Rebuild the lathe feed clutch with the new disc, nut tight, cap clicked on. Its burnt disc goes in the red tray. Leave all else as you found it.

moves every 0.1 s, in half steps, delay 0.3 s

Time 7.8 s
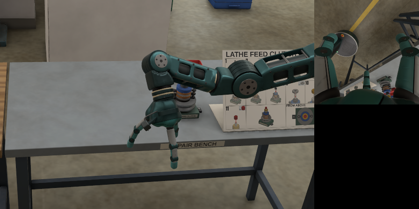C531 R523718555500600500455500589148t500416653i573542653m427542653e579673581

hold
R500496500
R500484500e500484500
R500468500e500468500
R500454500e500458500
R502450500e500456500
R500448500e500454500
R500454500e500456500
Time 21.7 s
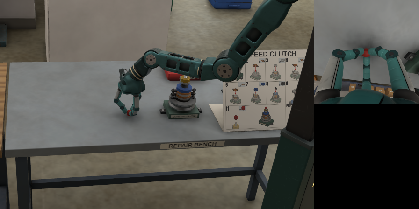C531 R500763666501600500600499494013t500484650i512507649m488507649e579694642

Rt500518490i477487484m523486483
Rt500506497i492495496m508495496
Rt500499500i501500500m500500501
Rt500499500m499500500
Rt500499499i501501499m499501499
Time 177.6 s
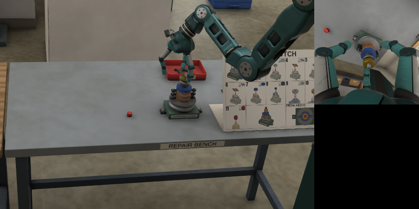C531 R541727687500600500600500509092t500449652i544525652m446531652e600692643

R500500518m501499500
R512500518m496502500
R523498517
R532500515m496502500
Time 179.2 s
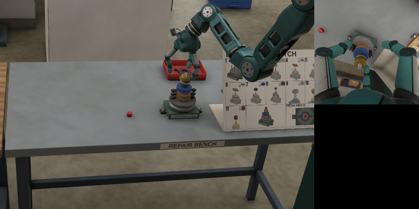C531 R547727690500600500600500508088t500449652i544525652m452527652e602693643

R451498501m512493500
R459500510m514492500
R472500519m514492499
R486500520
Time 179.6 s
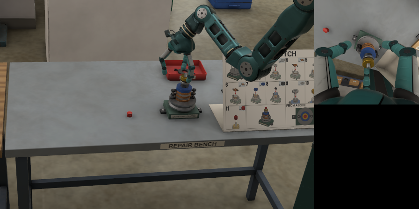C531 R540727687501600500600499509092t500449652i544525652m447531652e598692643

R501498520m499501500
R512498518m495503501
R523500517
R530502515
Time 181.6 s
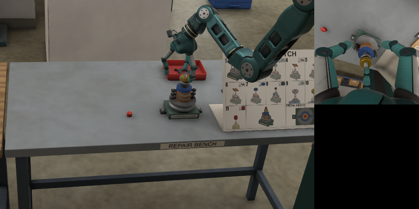C531 R544728687501600500600499509090t500449652i544525652m449529652e601693642

R478498503m515492499
R462498503m516491499
R455498509m517490499
R459498516m518489499
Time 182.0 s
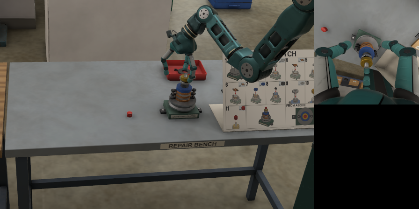C531 R544728687500600500600500509090t500449652i544525652m450529652e601693642

R472498521m517490498
R487500522
R501498520m494503501
R510498518m489506502
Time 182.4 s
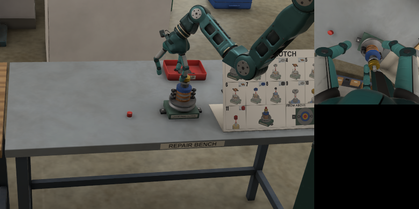C531 R536728688500600500600500508079t500449652i544525652m463521652e596691645

R520500516
R530502515m494503500
R542504513m494504500
R549504509m491505501
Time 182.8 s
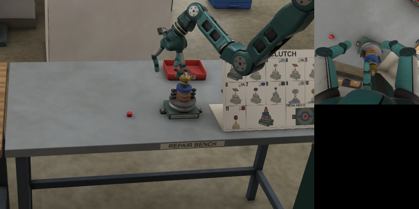C531 R536727692500600500600500508081t500449652i544525652m461523652e596690647

R551504498m487507501
R544504488m485509501
R528504479m485508501
R513502478
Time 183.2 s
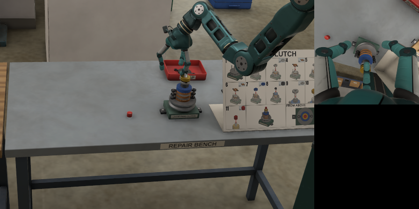C531 R543727696500600500600500508078t500449652i544525652m464521651e600691647

R499502480m502499500
R490502482m505497500
R480500484m506497500
R470500485
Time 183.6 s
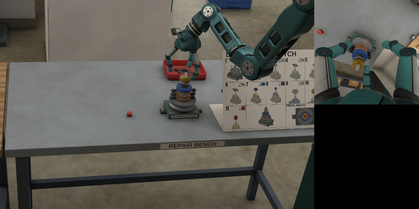C531 R548728692500600500600500508090t500449652i544525652m450529653e603693643

R458498485m505497499
R451498493m508495499
R451500503m512493499
R458500512m514492500
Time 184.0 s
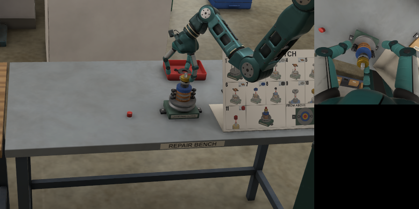C531 R545728688501600500600500509090t500449652i544525652m449530653e601693642

R472500519m514492500
R488500519
R500498518m499501500
R510498518m495503500
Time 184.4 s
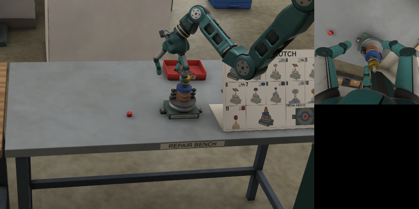C531 R536728688501600500600499508084t500449652i544525652m457525652e596690645

R523500517
R533502517
R542504513m495503501
R551504507m491505501
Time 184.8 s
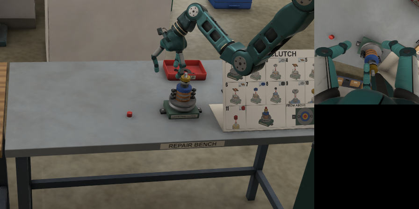C531 R536728692500600500600500508082t500449652i544525652m460523652e596690647

R552504496m488507501
R544504488m485509501
R528504481m485509501
R513502478m492505500
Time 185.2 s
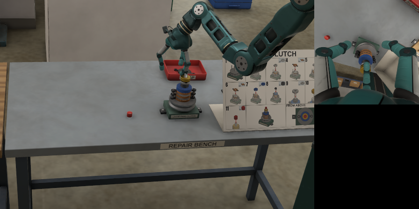C531 R543727695500600500600500508078t500449652i544525652m465520651e600691647

R499502480m502499500
R488502482m505497500
R478500485m505497500
R470500485
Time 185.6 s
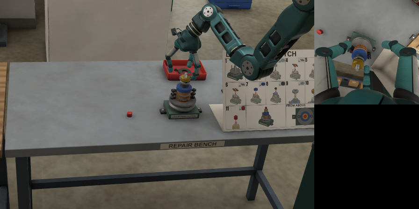C531 R549728692500600500600500508089t500449652i544525652m450529652e603693643

R458500485m505497500
R451498491m508495500
R451498501m512493500
R460500512m514492500
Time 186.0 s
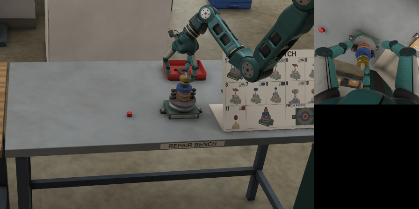C531 R545728688501600500600500509090t500449652i544525652m449530652e601693642

R474500520m514492499
R487500522m508495499
R500498518m498501500
R510498516m495503501
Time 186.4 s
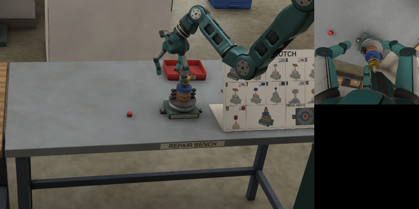C531 R536728688501600500600499508083t500449652i544525652m458524652e596691645

R522500515m494503501
R531502517
R542504515m494503500
R551506509m491505500
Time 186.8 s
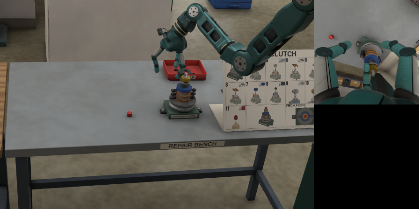C531 R536728692500600500600500508082t500449652i544525652m460523652e596690647

R552506496m488507500
R544504486m485508501
R528504479m485508501
R513502478
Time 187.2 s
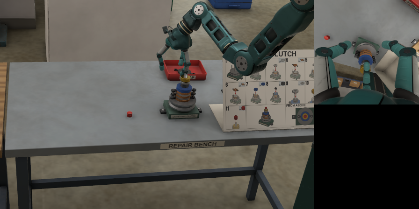C531 R542728695500600500600500508078t500449652i544525652m465520651e599690647

R500502482m502499500
R488502482m505497500
R478500485m506497500
R474500484
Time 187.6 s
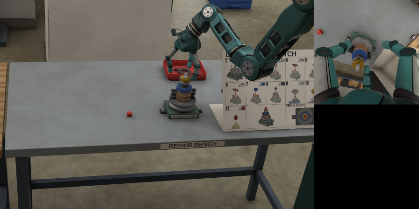C531 R549728692500600500600500508090t500449652i544525652m450529652e603693644

R477498489m505497500
R483498496m508495500
Rm509495500
Rm511494500
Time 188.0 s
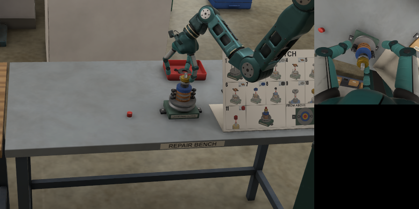C531 R545729688500600500600500509090t500449652i544525652m450529652e602693642

Rm512493499
Rm513492499
R482498504m515492499
R464498502m516491499
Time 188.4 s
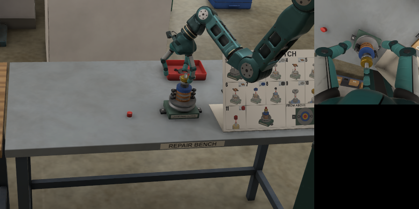C531 R544729687501600500600499509090t500449652i544525652m449529652e602693642

R454498507m517490499
R456498514m518489498
R468498520m518490498
R483498523m512493498
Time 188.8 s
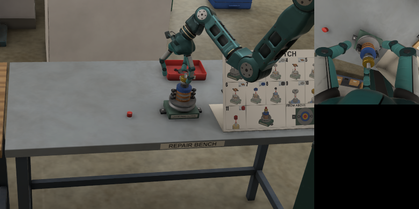C531 R541728686501600499600500509090t500449652i544525652m450529652e599692643

R499500521m496503501
R510500518m490506502
R520500516m489506501
R528500516
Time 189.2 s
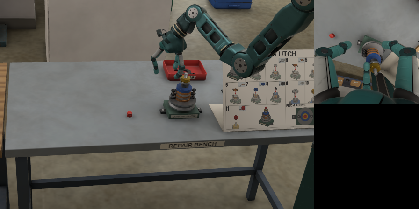C531 R535728690500600500600500508076t500449652i544525652m468519651e596690646

R538502514m494504500
R547504509m491505501
R553504500m488507501
R549502489m486508501
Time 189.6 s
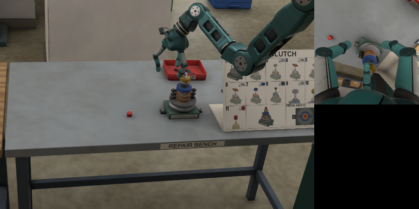C531 R538728694499600500600501508079t500449652i544525652m463521651e598690647

R532502480m485509501
R517502477m488507500
R501502479m501500500
R490502482m505497500
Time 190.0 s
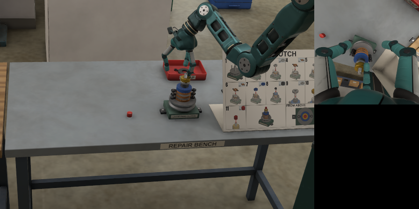C531 R548728694500600500600500508085t500449652i544525652m456526653e602692645

R480502484m506496500
R472500484
R462498486m505497500
R453498491m508496500
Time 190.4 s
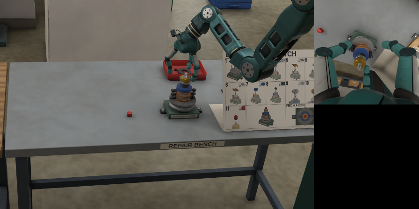C531 R547728690500600500600500508088t500449652i544525652m452528653e603693642

R451500499m511494500
R455500511m514492499
R469500518m514492499
R482498521m510494499
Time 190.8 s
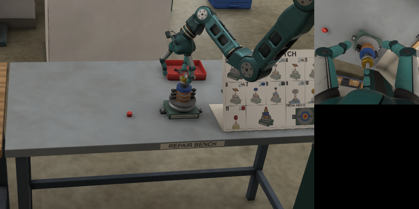C531 R541729687501600500600500509091t500449652i544525652m447530652e599692643

R498498519m500500501
R508498519m496503501
R521500518m495503501
R529500518m496502500
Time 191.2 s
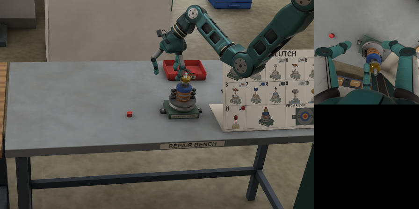C531 R535729690500600500600500508080t500449652i544525652m462522652e596690646

R540504513m495503500
R547504509m492505500
R542506503m489507500
Rm486508500
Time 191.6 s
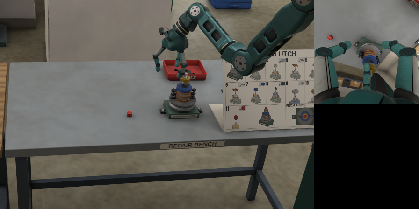C531 R538728694500600500600500508080t500449652i544525652m463522652e598690647

R508502490m486508501
Rm486508501
Rm485509501
Rm485509500
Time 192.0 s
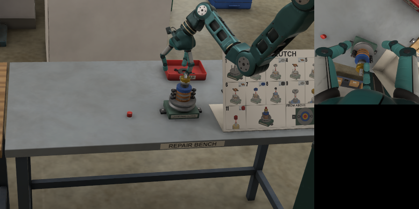C531 R544728696500600500600500508080t500449652i544525652m462522652e600691647

R509504488m485509500
R523504482m485509500
R526502478m485509499
R519502477m490506499
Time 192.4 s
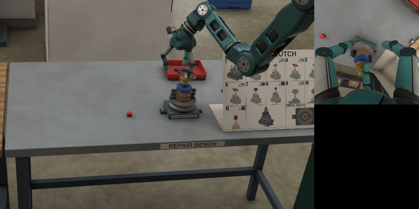C531 R544728696500600500600500509082t500449652i544525652m459523652e600691647

R506500480m504498500
R492502481m510494500
R479500482m510494500
R471500482
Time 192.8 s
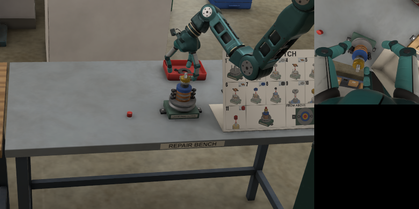C531 R549728692500600500600500509094t500449652i544525652m445532652e603693643

R481500480m505497500
R496498476t500502500i498499500m502499500
R510500471t500507500i494496500m501500500
R519502467t500512500i490494500
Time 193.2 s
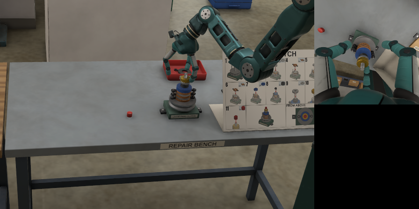C531 R545729688501600500600499509090t500449652i544525652m449529652e602694642

R520502473t500512500i490494500
R518500481500498500500t500511500i490494500
R510500489500472500500t500507498i491495498m514492499
R503500495500440500500t500501500i499500500m502499500
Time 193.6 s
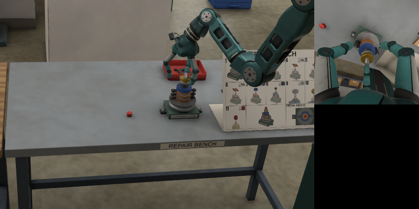C531 R547729683500600500600500508080t500456653i539522652m451528652e605695638

R498500500500420498500t500501501i499500501m504498501
R497500503498418499500t500500501m504498501
R499500502498442500500m510494500
Rm510494500
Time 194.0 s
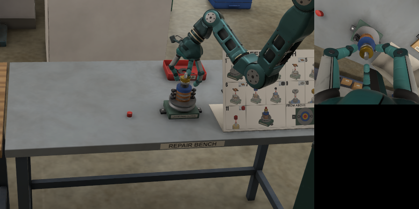C531 R549729680500600501593500535062t500466652i529517652m457525652e604695640

Rm510494500
Rt500514496i483490494m514492496
Rt500501500i498499500m501499500
Rt500503501i497498501m502499501
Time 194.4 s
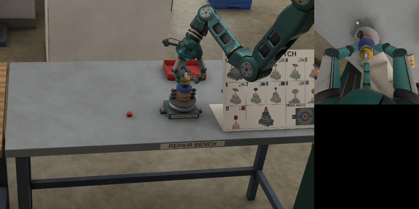C531 R549729680500600500577500564054t500467653i529517653m466520653e602693643

R500500500t500501502i504502502m501499502
hold
Rt500505500m505497500
Rt500506500m505497500
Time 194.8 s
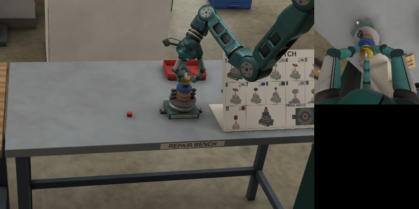C531 R549729680500600500577500564043t500471652i524514652m471516652e602693643

Rt500501500m505497500
Rt500500499m505497500
Rt500503498i498499499m502499499
Rt500517493i483490492m516490491
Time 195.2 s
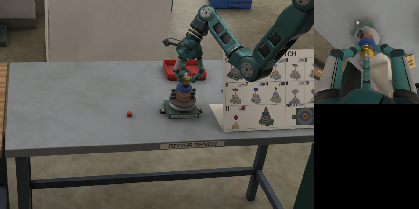C531 R549729680500600500577500564036t500476653i525514653m477513653e602693643

Rt500522491i477486488m522487487
Rt500523489i478487488m524486485
R500498502500520500500t500526487i474485485m528483482
R500498502500548500500t500529484i471483481m532481478
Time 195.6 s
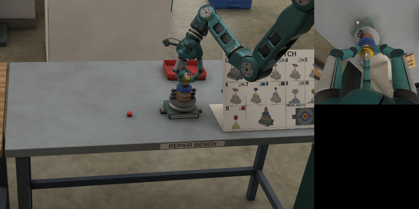C531 R549729680500600500577500564030t500477652i521512651m480512652e602693643

R500498502500564500500t500532482i467481477m535479474
R500498502502568500500t500534479i464479473m538477469
R500498502502568500500t500536477i463478471m539477467
R502498501502568500500m539477467
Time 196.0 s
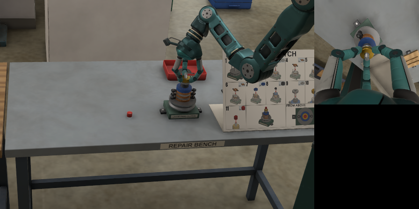C531 R549729680500600499589500546028t500478652i520512651m481511652e604695640

R502498501500568500500m539477467
R502498500500568500500
R502498500502568500500
R502498500502566500500
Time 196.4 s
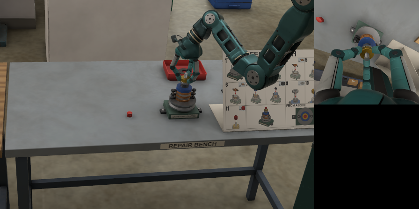C531 R549729680500600500600500499028t500479652i520511650m481511651e607697634

R502498500500546500500
R502498500500522500500
hold
hold
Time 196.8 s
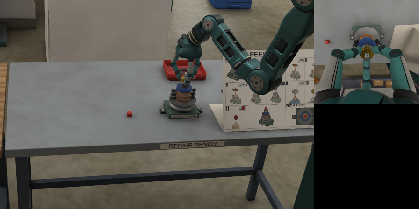C531 R549729680500600500589500454028t500479652i520512651m481511651e608698630

Rt500530482i467480476m535479473
Rt500514494i485491493m516490492
Rt500499500i500500501m500500501
Rt500499500i501500500m499500500
Rt500499499i501501499m499501499
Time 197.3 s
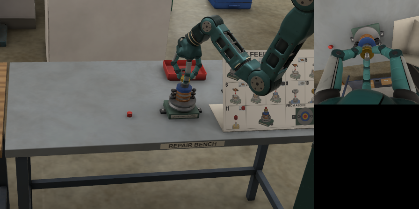C531 R549729680500600500587500451028t500479652i520512651m480511652e608698630

Rt500499499i501501499m499501499
Rt500497500i503502500m497502500
Rt500494500i505503501m496503500
Ri504502501
Rt500497500i502501501m498501500
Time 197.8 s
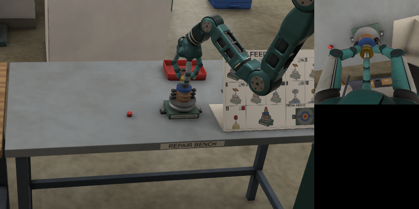C531 R549729680500600500586500450034t500475652i522513651m478513652e608698630

R500498500
R500482500
R500462500t500501500
R496448501500498500500t500502500i498499500m502499500
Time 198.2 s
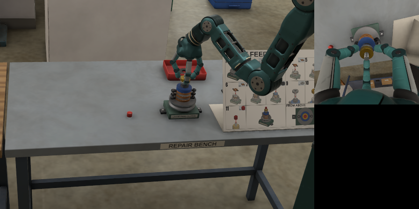C531 R549729680500600500586500450044t500470652i526515652m474515652e608698630

R489444498t500511496i486492494m514492494
R470448495500492500500t500502500i498499500m502499500
R446452490500486500500t500508497i490494496m509495496
R420460484500480498500t500496502i505503503m494503503
